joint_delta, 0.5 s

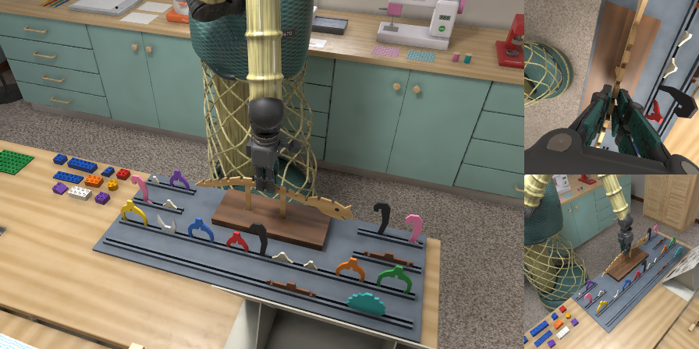R joints 138 0 -9 118 18 -21 -68, 639 -299 151, 0 1 -100, 71 -71 -1, 12. Torso joints 650. Base. Camera 1408 -691 935, -68 33 -66, 45 89 -1

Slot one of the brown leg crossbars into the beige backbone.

R539476499483494440522500 B500500500
